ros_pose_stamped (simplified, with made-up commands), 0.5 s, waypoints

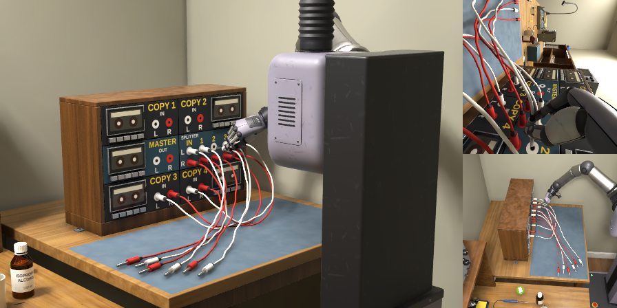R 573 -276 982, 68 15 -71, 0 98 21, 1, tips 14 31 105, 13 51 106, 6 38 53, -8 36 46. Base. Camera -802 1023 1334, 71 -68 -19, -69 -72 0
pose: {position: {x: 0.5727, y: -0.2760, z: 0.9824}, orientation: {x: 0.039, y: 0.925, z: 0.099, w: 0.365}}
gripper: {position: 0.0013}
thumb: {thumb_x: 0.0144, thumb_y: 0.0306, thumb_z: 0.1048}
index: {index_x: 0.0128, index_y: 0.0513, index_z: 0.1064}
middle: {middle_x: 0.0056, middle_y: 0.0377, middle_z: 0.0526}
ring: {ring_x: -0.0082, ring_y: 0.0363, ring_z: 0.0461}
base: {forward: 0.0000, left: 0.0000, turn_left: 0.000}

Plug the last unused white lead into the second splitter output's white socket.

pose: {position: {x: 0.5991, y: -0.2793, z: 0.9833}, orientation: {x: -0.002, y: 0.925, z: 0.112, w: 0.364}}
gripper: {position: 0.0000}
thumb: {thumb_x: 0.0144, thumb_y: 0.0446, thumb_z: 0.0997}
index: {index_x: 0.0157, index_y: 0.0355, index_z: 0.1014}
middle: {middle_x: 0.0055, middle_y: 0.0378, middle_z: 0.0525}
ring: {ring_x: -0.0082, ring_y: 0.0363, ring_z: 0.0471}
base: {forward: 0.0001, left: 0.0000, turn_left: 0.000}
